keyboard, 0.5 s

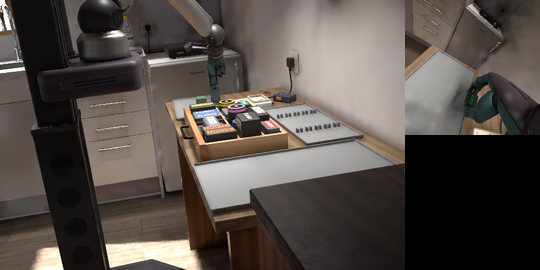R 14 344 1685, 0 100 -1, 0 1 100, 35, tips 15 22 124, 23 72 126, 6 72 125, -10 41 57, -22 41 52. Base. Camera 1195, -3 31 95, 100 10 0

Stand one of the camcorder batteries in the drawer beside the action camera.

> d23 r31 s58 e36 l1 x15 ring -1 1 -1 little -1 1 -2
